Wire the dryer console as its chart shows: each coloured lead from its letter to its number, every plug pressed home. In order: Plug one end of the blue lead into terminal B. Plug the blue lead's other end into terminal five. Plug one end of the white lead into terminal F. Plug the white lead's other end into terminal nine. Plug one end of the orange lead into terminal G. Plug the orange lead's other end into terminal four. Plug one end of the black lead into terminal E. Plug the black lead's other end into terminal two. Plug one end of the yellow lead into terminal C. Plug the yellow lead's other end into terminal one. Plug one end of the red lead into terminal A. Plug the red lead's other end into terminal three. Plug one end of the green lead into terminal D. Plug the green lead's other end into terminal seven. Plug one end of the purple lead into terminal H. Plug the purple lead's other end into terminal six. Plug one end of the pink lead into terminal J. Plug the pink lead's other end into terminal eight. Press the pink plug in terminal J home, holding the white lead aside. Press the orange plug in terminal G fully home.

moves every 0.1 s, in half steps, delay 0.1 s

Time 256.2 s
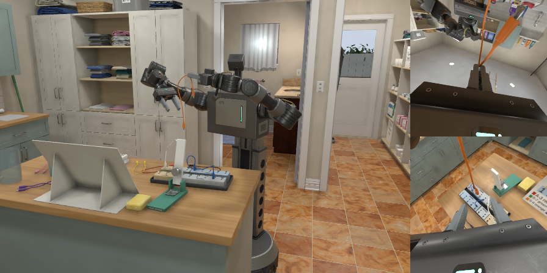C514 R461567657547567442423500437053e417535760 L481522638415486551449500414003e594568619

hold
R505506496503500501500
R513516490505500502500
R526536480511500504500
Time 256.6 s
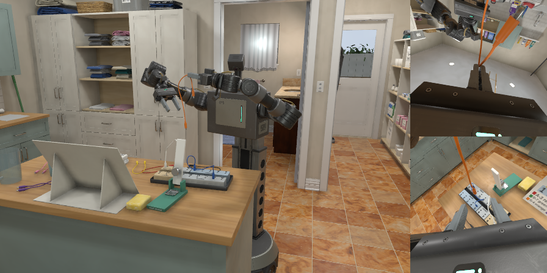C514 R461568657547568443423500437053e417535759 L481522638415486551449500414003e594568619

R538552468514498507500
R544556461514498507500
R546552460513500505500
R539544464509500505500
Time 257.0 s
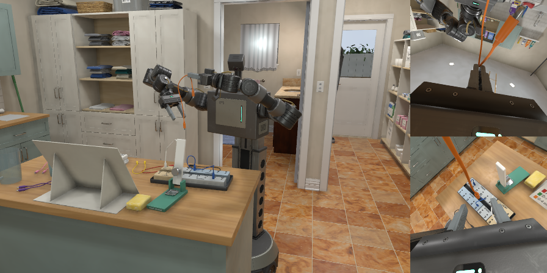C514 R469578650544575450423503436053e422535748 L481522638415486551449500414003e594568619

R532530469503500503500
R521516478
R512508488
hold
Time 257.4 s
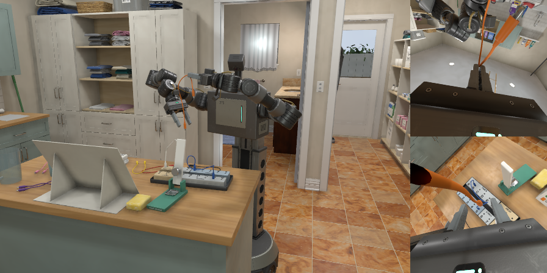C514 R475584644543577453423504436053e427537739 L481522638415486551449500414003e594568619

R502500499
hold
hold
hold
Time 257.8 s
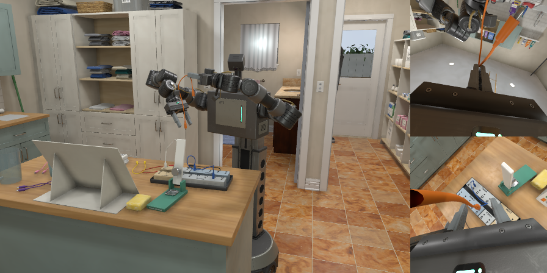C514 R476584644543577452423504436053e428537738 L481522638415486551449500414003e594568619

hold
hold
hold
hold
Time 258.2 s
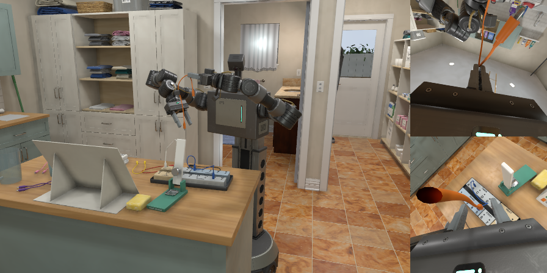C514 R476584644543577452423504436053e428537738 L481522638415486551449500414003e594568619

hold
hold
hold
hold
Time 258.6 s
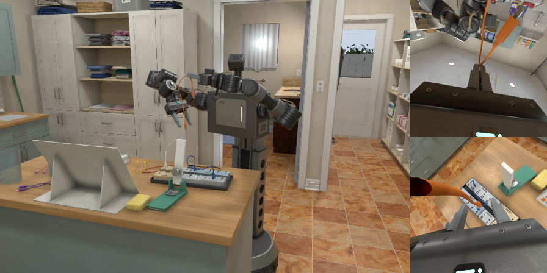C514 R476584644543577452423504436053e428537738 L481522638415486551449500414003e594568619

hold
hold
hold
hold
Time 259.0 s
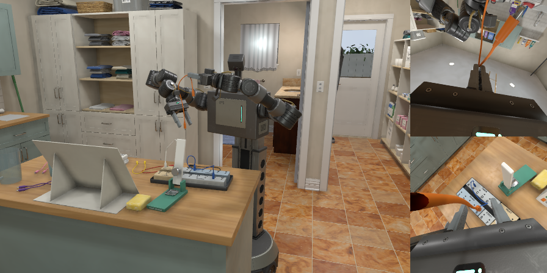C514 R476584644543577452423504436053e428537738 L481522638415486551449500414003e594568619

hold
R500500500500500500460
R500500500500500500460
R500500500500500500460
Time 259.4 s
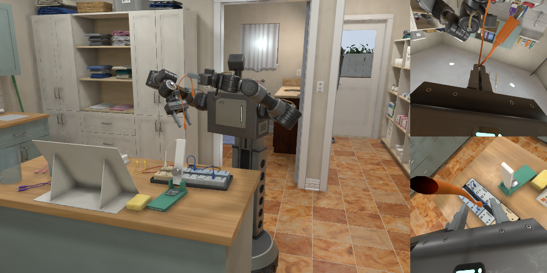C514 R476584644543577452423504436044e428537738 L481522638415486551449500414003e594568619

R500500500500500500463
hold
hold
hold
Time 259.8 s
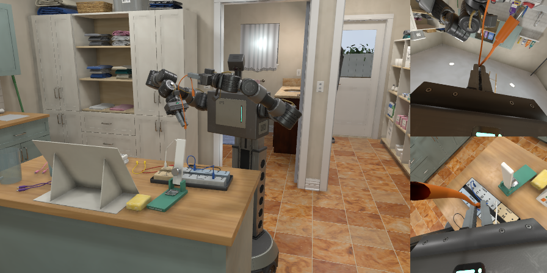C514 R476585644543577452423504436011e428537738 L481522638415486551449500414003e594568619

hold
R498504501500502500500 L500506500
R493514499500506500500e499500503 L503518501
R483536492501518502500 L503544501e518524496
R472558486500528504500 L505572502
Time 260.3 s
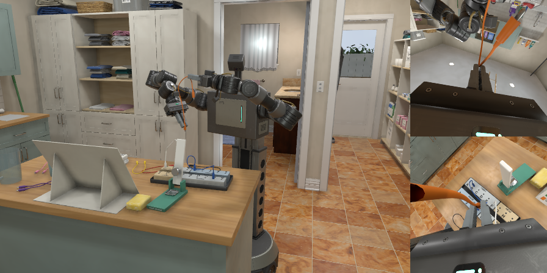C514 R475587643541577451421504439010e428537738 L481525638415485551449500414003e594569619

R462584482501538506500 L508604503
R454600479502544505500 L510624502
R454604479502546505500 L508630503
R459602476502542505500 L509632505
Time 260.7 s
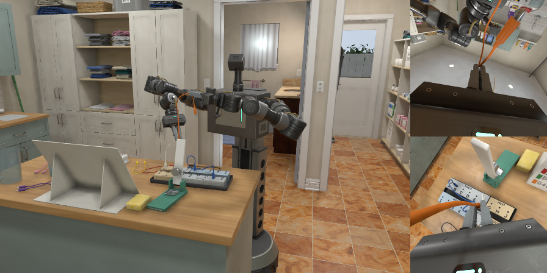C514 R466604639523579443407501463010e425544736 L483547638415485550449500414003e600581618

R471596473502532504500e508548468 L509632507
R483592470501520502500e513546466 L511630504
R494580470499510503500 L509610505
R500570474 L506592504
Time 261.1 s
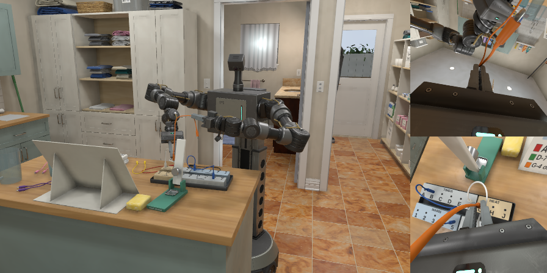C514 R461624633510580440401499483010e427555730 L485574639415485550449500414003e606596620

R502552484 L503556503
R503538492 L502530504
R502522499 L501512502499500498500
R500508500
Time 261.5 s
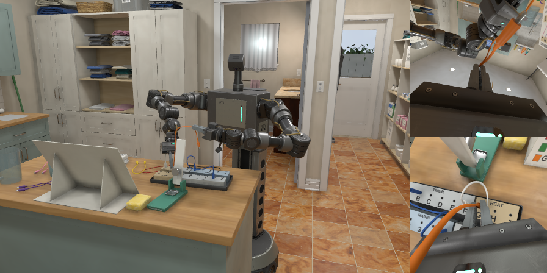C514 R461635630509580440401499484010e428563726 L485585640415485551449500414003e608603622

hold
hold
hold
hold
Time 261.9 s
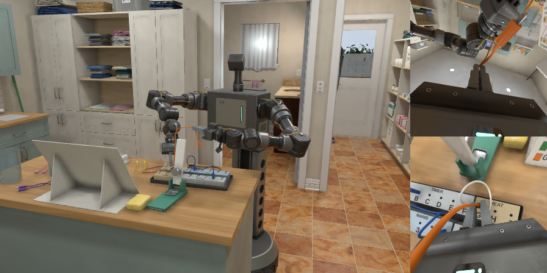C514 R461636630509579440401499484010e428564725 L485585640415486551449500414003e608603622

L501498502
hold
R501502502
R501508502
R501514502
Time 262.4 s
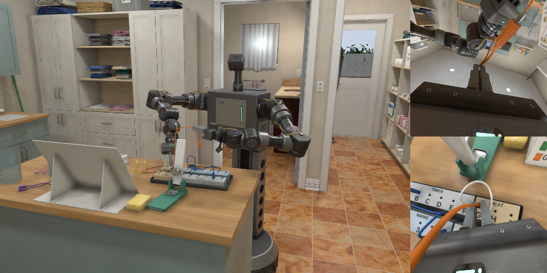C514 R461636630509579440401499484010e428564725 L486585640415486551449500414003e609603622

R500518500
R500520500
R500528500
R500532500
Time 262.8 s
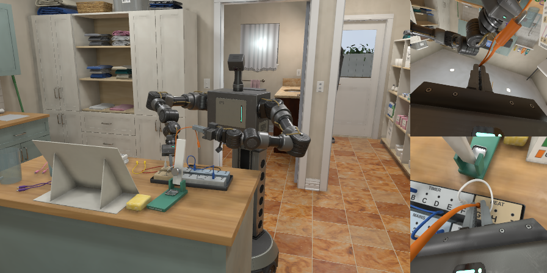C514 R461638630509579440401498484010e428566725 L485585640415486551449500414003e608603622

hold
R500518500504500498500
R501510502
R501504502
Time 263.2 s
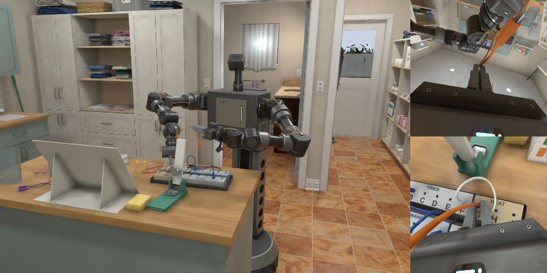C514 R461640630509578439401499484010e427568726 L486585640415486551449500414003e609603622

hold
R503502501
hold
hold
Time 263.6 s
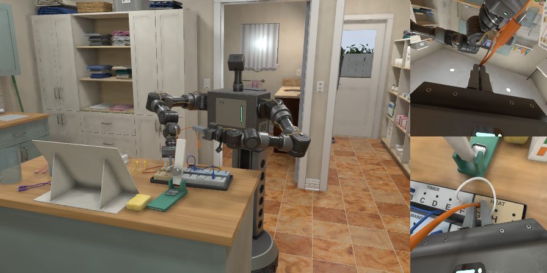C514 R461640630509579439401499484010e428568725 L485585640415486551449500414003e609603622

hold
hold
R501502502502500499511
hold
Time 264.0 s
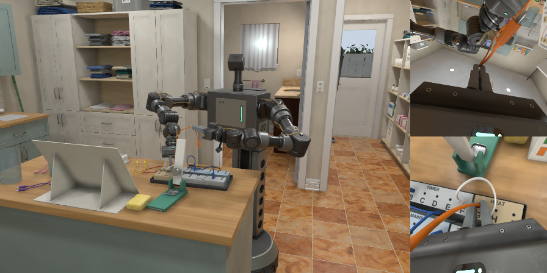C514 R461640630509579440401499484010e428568725 L485585640415486551449500414003e609603622

hold
hold
R500498500
R500496500
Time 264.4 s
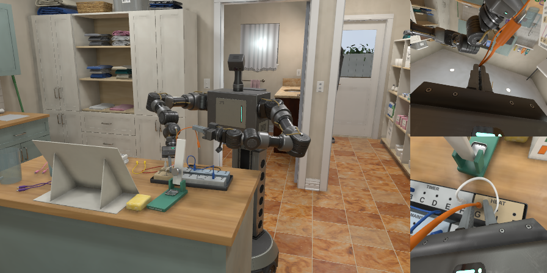C514 R461640630509580440401499484021e428568725 L486585640415486551449500414003e609603622

R501484502e501484502
R501468506e499470507
R497446514
R496422521
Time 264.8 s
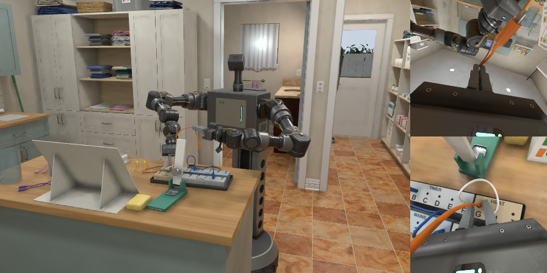C514 R461637631509580440401499484021e428565726 L485585640415486551449500414003e609603622

R498404529500498500500
R499396533498496501500e488432538
R511398535493488499500e481440547
R528406534485478496500e473462553
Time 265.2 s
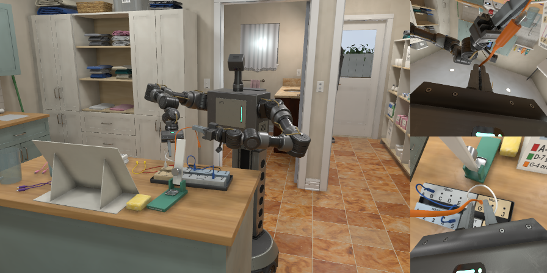C514 R461619636510579440401499483021e425553732 L485585640415486551449500414003e609603622

R549422531476464491500e464492557
R567432529470450487500
R571446528469448485500
R565454524473452483500
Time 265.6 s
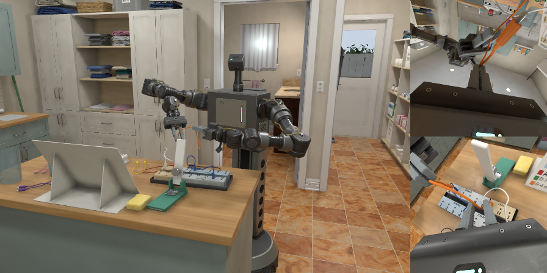C514 R470601643529568433408500460021e418549743 L486585640415486551449500414003e609603622

R551468517480464485500
R530480509489478490500
R515492504493490494500
R505498502497496497500
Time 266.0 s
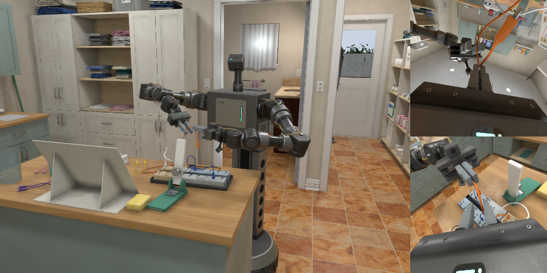C514 R481594647552555435422500437021e414556748 L485585640415486551449500414003e609603622

hold
hold
hold
R507506491496500502514
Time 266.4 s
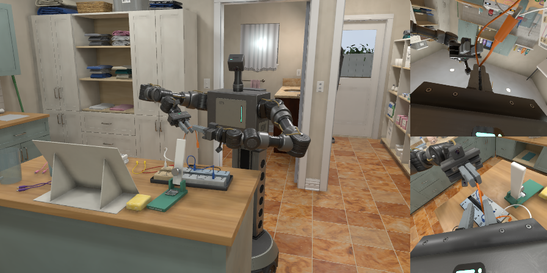C514 R481594647554553435423500436021e413557748 L485585640415486551449500414003e609603622

R514516481492500501500
R527534462483500501500
R537546445477500501500e514554457
R540546441479500502500e522546451
